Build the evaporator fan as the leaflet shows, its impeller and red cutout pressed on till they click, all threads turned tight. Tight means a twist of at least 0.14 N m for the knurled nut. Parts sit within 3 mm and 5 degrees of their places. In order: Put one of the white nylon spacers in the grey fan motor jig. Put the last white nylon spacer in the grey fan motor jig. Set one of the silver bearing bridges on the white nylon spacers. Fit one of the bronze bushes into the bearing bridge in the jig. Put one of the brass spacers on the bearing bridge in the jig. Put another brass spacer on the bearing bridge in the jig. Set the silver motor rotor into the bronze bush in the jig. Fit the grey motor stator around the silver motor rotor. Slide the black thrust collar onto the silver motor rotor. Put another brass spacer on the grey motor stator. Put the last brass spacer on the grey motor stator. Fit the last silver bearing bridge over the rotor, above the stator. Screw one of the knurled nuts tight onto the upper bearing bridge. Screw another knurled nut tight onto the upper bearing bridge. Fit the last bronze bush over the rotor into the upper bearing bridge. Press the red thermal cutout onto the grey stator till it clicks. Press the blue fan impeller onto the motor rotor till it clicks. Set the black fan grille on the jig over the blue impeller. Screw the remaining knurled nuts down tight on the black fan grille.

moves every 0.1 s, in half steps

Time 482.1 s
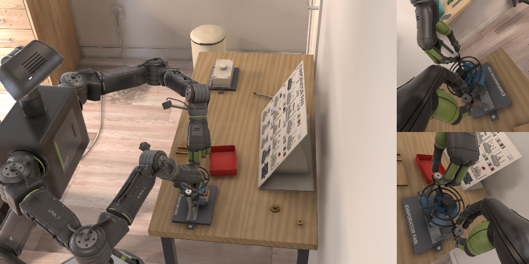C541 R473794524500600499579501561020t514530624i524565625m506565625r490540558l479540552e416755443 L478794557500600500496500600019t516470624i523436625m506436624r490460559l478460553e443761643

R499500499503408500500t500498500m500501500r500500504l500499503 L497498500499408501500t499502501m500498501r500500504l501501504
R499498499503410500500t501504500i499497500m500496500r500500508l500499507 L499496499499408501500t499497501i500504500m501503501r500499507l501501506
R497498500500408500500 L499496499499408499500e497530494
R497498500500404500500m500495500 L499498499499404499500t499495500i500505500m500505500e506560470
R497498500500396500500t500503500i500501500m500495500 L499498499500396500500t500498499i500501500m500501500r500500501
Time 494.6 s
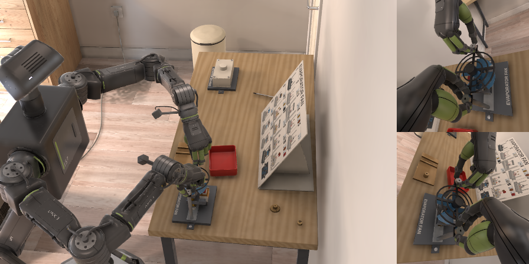C541 R472794524500600500560500580011t515534624i524560625m506559625r490540561l479540555e415755443 L478794558500600500469500595011t516467624i523440625m506442624r490460560l479461554e440760648

R499496499500592500500i499493497l500500498 L499498499499592501500r500499497l500500498
R500496500500592500500i499492497r500501497l500501498 L499498499500594500500
R500498500501598499500 L499498499501598499500e534500436
R497498500501608499500 L499498499501606499500t499485495r499499498l500499499
R497498500501600499500t501510497i499495498m500496498l500500499 L500498500500602500500t499490497i499506498m500503499r500499499
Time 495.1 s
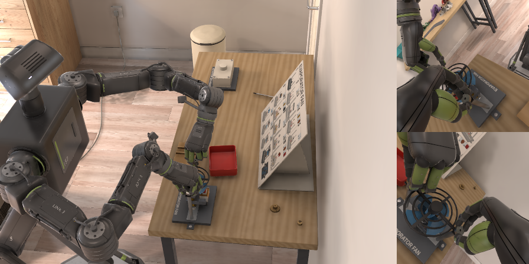C541 R472794524500600500599500512010t515534624i524560625m506559625r490541558l479540553e420753448 L478794557499600500547500588011t516466624i523440626m506442624r490459557l479461552e447761634

R499498501500560500500t500502500i500499500m500499500r500500501l500499500 L500498500500562500500t500498500i500501500m500501500r500500501l500500501
R500498500499508501500t500498500i500502500m500502500l500500501 L497498500501508499500t500502500i500499500m500499500r500501501l500501501
R499498499499446501500t501497500i500504500m500504500 L496498502501444499500t500504500i500497500m500497500e482500549
R499498499499404501500t501497500i500505500m500504500 L496498502501404499500t500504500i499496500m500495500
R499496499500396500500m500503500e460498446 L496498502500396500500t500503500
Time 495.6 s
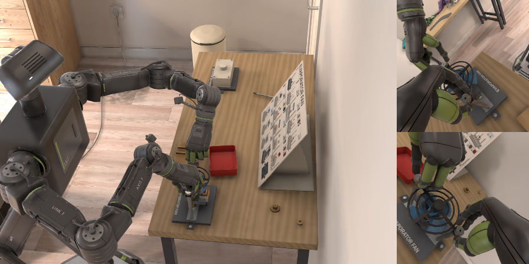C541 R473794524500600499595501532019t515530624i524564625m506563625r490541559l478540553e419754447 L478794557499600500529500596019t516471624i523436626m506437624r490460558l478461553e446761637

R499496499501404499500 L496498499499404499500i500497500
R499498499501408499500t500499500m500502500r500500502l500500502 L497500500500408500500
R499500499501410501500t500499500m500502500r500500503l501498503 L499498499500410500500r500500502l501500501
R499498499501410501500t500505500i499496500m501496500r500499507l501499506 L499498499500410500500t499495500i500505500m500504501r500500508l501500507e488498519
R497498500501406499500t500505500m501496500 L499498499500408500500e497532497
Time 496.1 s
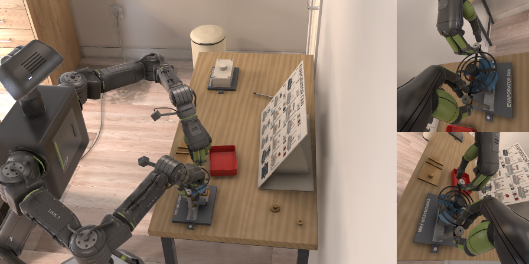C541 R473794524500600499538501592017t515531624i524563625m506563625r490540564l479539558e416755443 L478794557500600500447499585018t515470624i524437626m506438625r490460563l479461557e440759649

R497498500501402499500i499496500l500500503e533534550 L499498501499402499500i500506500m500504500l500500505e507554471
R499500499500398500500t500500499i499500500m500501500 L497498500499396499500t500499500i500501500m500500499
R499500499500390500500t500506498i500497499m500498499r500500499l500500499 L499500499500388500500t501493498i500503499m500503499r500500499l500500499
R497498500500444500500t501512496i499495498m499494498r500500497l500500497 L499498499500444500500t502486495i499506497m500505497r500500497l501500497
R497498500499536499500t501516495i499492498m499492497l501500497 L499498499500536500500t504483494i499507497m500507497
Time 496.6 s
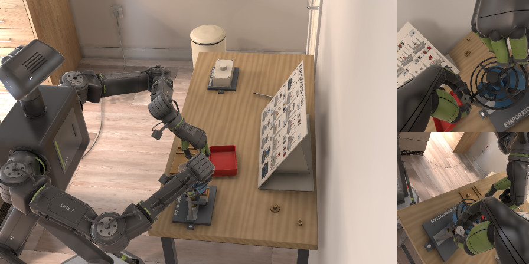C541 R473794524499600500472500596013t516533624i523561625m506560624r491540564l479539558e425759458 L478794558500600499405500532012t513468624i524441625m506441624r490460564l479461558e444767639

R496498499499592499500i499494498r500500497 L499496499503590500500i499505498r500500497l501500497
R496496499501600499500r500500497l501501497e456494435 L497496497501600499500t504483495i499507498r500500497e479466546
R497496500501596499500 L498496496500598500500t502484495l500500498e490454532
R500496500501592499500m500493497r500500497l500500498 L499496499499592501500r500500497l500500498
R500496500501590499500r500500497l500500498e487492482 L497498497499590501500
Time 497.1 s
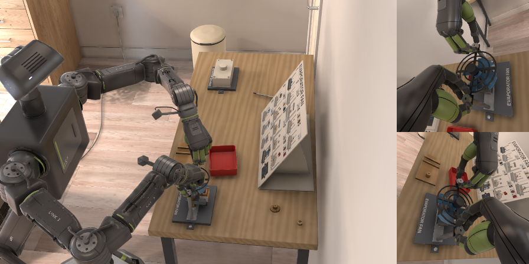C541 R472794524500600499557500582011t514534624i524560624m506560624r491540560l479540554e415757443 L478794558499600500465500594011t515467624i524440625m506442624r490460560l479461554e440761648

R500496500501590499500 L496498499500592500500r500499497l500499498
R501496499500594500500 L496498499500594500500
R501496499500598500500t503515495r499501498l500501498 L496498499500596500500
R499498499500606500500 L497498500500604500500t501489497i499506498m500503499r499499498l500499499
R499498499500606500500t502512497i499496499m500496499r500501499l500500499 L499498501500606500500t501491497i499505498r500499499
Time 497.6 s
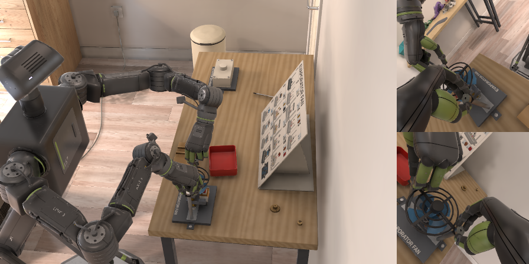C541 R472794524500600500600500506011t514534624i524560624m506560624r490541557l479541551e419756448 L478794557499600499553501585011t515467624i524439625m506441624r490459557l479460552e447762635

R499498499499570499500t500504499i500499500m500499500r500500501l500499501 L499498501500570500500t500497499i500502499m500501499r501500500
R499498499499520499500t500499500i500501500m500501500 L496498502501518499500t500501500i500499500m500499500r500501501l500501501
R500498497497458500500t500497500i500504500m500503500r500499501 L496498502501456499500t499503500i500498500m500497500e485500540
R500498497497410503500m500503500 L496498502501408499500t499504500i500497500m500496500
R497496497499396501500i500502500e458494442 L496496502500394500500t500503500i500497500
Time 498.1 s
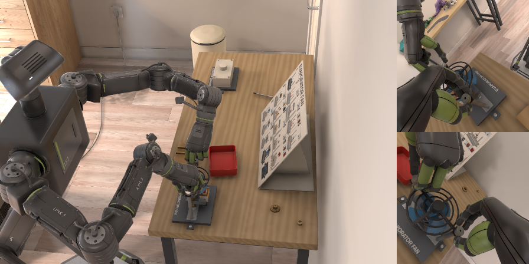C541 R473794524500600499598500519017t514530624i524563625m506562625r490540558l478540553e419757448 L478794557499600500542500591017t515470624i524437625m507438624r490459558l478460553e447762636

R500496497500400500500 L497496500499400499500
R501498499500406500500t500498500i500501500m500502500r500500502l501500502 L499498499499406499500
R499500499500408500500t501498500r500499503 L499498499499408499500m500498500r500500502l501500502
R499498499503408500500t501504501i500498501m501496501r500501508l500500507 L499498499499408499500t500496500i499504500m500503501r500500508l501501507
R499498499503406500500m501496501 L499498499499408499500e496524499
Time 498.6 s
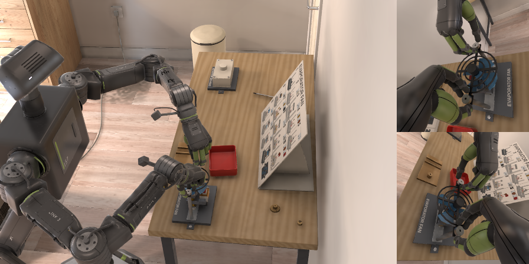C541 R473794524500600500540500592017t515531625i524563625m506562625r491540564l479539557e416757444 L478794558500600500448500586018t515470624i524437625m507437625r490460563l479461557e440760648

R497500500500404500500i500496500m500496500l500500504 L499498499499404501500i500504500e507556469
R497498500499398499500t500502499i500499499m500499499 L499498499499396501500t500501500r500500502
R499498499500390500500t501508497i499497499m500497498r500500499l500500499 L497498500500388500500t501495499i500502499m500502499r500501500l500499499
R496498499500436500500t501514495i499494498m500494497r500500497l500500497 L496498499500434497500t502488496i499504498m499505497r500500497l500500498
R496498499500526500500t501517494i499492498m500492497l501500497e486494477 L497498497501528499500t502483495i498506498m499507497l501500497
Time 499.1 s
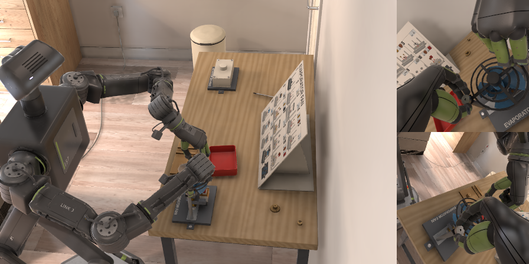C541 R473794524500600500471500596011t516534624i524561625m506560624r490540564l478539558e425759458 L478795557500600500405500531012t515468624i524441624m506441624r490460564l479461558e444768638

R496496499499588499500t500514495i499494498m500494498r500500497 L497496500501588501500r500500497l501500497
R494496500500604497500t501511497i499496499m500496499r500500497l501501498 L500496500500604500500r500500497e476478546
R497496500501600499500t502512496i499495498m499494497l501500498 L500496500500602500500i499507498r500500497l501500498e487462535
R499496499501594499500t503514496i499494498m499493497r500500497l500500498 L500496500500594500500r500500497l500500498
R500496500501592499500t504516495m499492497r499500497l500500498e487494482 L500498500499590501500t499485495r500500497l500500498e508490491
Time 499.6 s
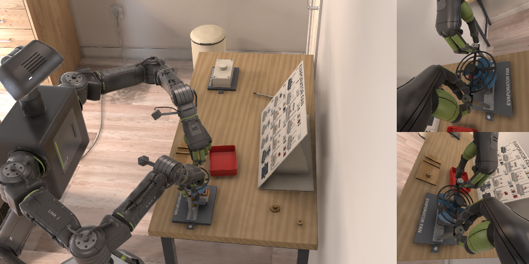C541 R472794523500600499557501582010t514535624i524561625m506560625r491540560l479540555e416755443 L478794558500600500466499594011t517467624i523440625m505442624r490460560l479461554e440763648

R500496500501592499500i498493498l500500498 L499498499499592501500
R500496500501592499500t502515495m500493497r500501497l500501498 L499498499500592500500t497491497i499506498m501503499r500499498l500499498
R500496500501596499500l500501498 L499498499500596500500
R500498500500604500500 L497498500500604500500r499499498
R500498500499606499500m500495498r499501499l500501499 L497500500500606500500t499490497i499508498r499499499l500499499
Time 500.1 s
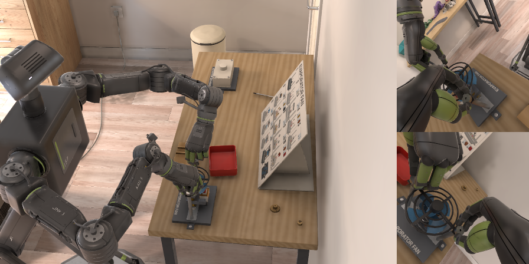C541 R472794524500600500600500507010t515534624i523561625m506558624r490541557l479541552e419755448 L478794557499600500552501585011t515467624i523439625m506442624r490459557l479460552e447763634

R500498500499570499500 L499500501499570499500t499489497
R499498499499528499500 L497498503t499488496i499509497m500504498r500498499l500499499
Ri499494498r500501499 L497498503501504499500t499487496i499511496l500499499
hold
Rt501513496i499495498m500496498 Lt499490497i499508497m500503499
Rt500504499i500498500m500499500 L497500503t500497499i499502499m500501500
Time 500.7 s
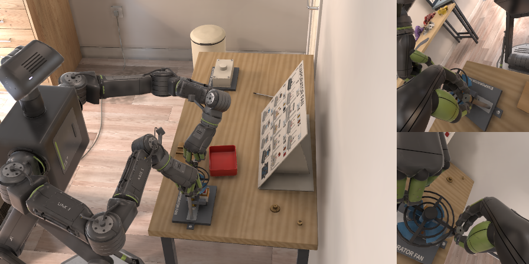C541 R472794524501600500599499485010t515534624i524560625m506559625r490542556l478542551e424755454 L478794557499600499569501572011t515466624i524439625m506443624r490457556l478458551e450762627

R500498500499494501500t500499500i500501500m500501500r500499500 L497500503500494500500t500501500i499499500m500499500r500501500
R500498500499458501500t500497500i500503500m500503500 L496500502500456500500t500503500i500497500m500497500
R499498499499416501500t500496500i500505500m500505500e462498444 L494500503503416500500t500504500i500496500m500495500e469502575
R497498497500400500500i500504500 L494498503501400499500
R499496499501400501500t500502500i500497501m501497501r500499507l501498506e466490455 L497498500499398499500t500497500i500502500m500498501r500502507l501502507
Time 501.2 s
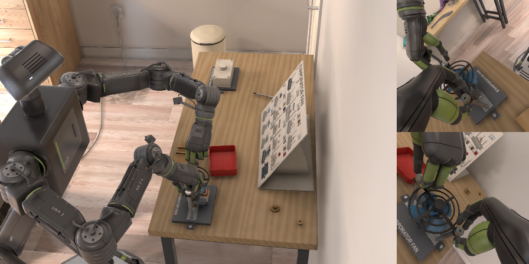C541 R473794524500600499594500534020t515529625i524565625m506563625r490541556l478542551e418754445 L478794558499600501527500596019t515471624i523436625m506437625r490458556l478458551e445763639

R499498499501404501500t500502500r500499510l501497508e478482471 L497498497497404500500t500496501m500499501r500502510l501503509
R500498497503408500500i500495500 L499500499499408499500i501503501
R499500499503426500500t500503499m500498499 L499500499499428499500t500501500i500503500
R497500500501460499500t501512497i499494498m499494497r500500499l500501500 L497500500499462501500t501494498i500501500m500503499
R496500499t502522492i498489496m499490495r500500497l500501498 Lt503482494i499505498m499508497r500499498l500499498
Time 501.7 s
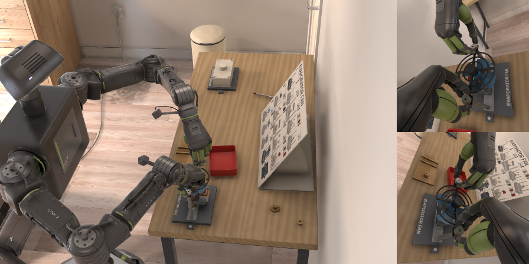C541 R473794524500600500551500586013t515532624i524561626m506559625r490540566l479539559e415754442 L478794557499600499459501591016t514469624i524440625m507437625r490460566l479461560e439761649

Rt503526490i498487495m499488494l501500497 Lt504472489i498509496m499513494r500500497l501500497
R496498502500516500500i497486494r500500497l501500497 L499500499501514499500t505470487i498512495m499512494r500500497l501500497
R496498502501546501500t504526489i497485494m500488494r500500497 L499500499501546499500t505472488r500500497l501500497
R496498502500570500500m500490495l500500498 L497498497500570500500i498513496m500510496r500500497
R496498502500580500500r500500497l500500498 L497498497500580500500i498514495r500500497l500500498
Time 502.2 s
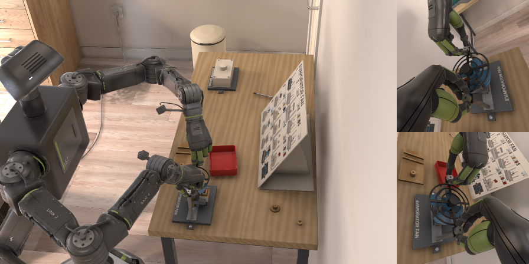C541 R473794523500600500573500569008t512535623i524560625m506556624r490540561l479539555e415752442 L478794558500600499486500599010t516465624i524439625m506443623r490460561l479461555e441762646

R496496502500582500500t507526489l500501498 L496500499500582500500m500508497r500500497l500500498
R496496502500580500500e525486529 L496500499500582500500
R497498503501582499500t508526489i497485494r500501498l500501498 L496500496501582501500t499474489r500499497l500499498
R497498503500582497500 L494498497501582501500
R497496503499566499500t505515495i498492497m500495498r500500499l500500499 L494498497500568500500t496486495i498509497m500502499r500500499
